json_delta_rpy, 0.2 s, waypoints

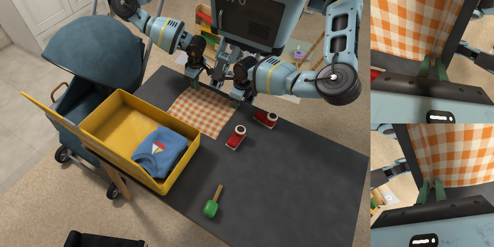R 248 -120 14, 0 0 -100, 100 1 0, 16. L 256 95 14, 0 0 -100, -100 0 0, 16. Base. Camera 927 246 806, -48 -30 -82, -53 85 0

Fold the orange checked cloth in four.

{"right": {"position": {"x": 1.4, "y": -1.2, "z": -4.0}}, "left": {"position": {"x": 1.6, "y": 0.6, "z": -4.0}, "rotation": {"roll": 0.1, "pitch": -0.3, "yaw": 0.3}}, "base": {"forward": 0.1, "left": 0.1, "turn_left": 0.0}}
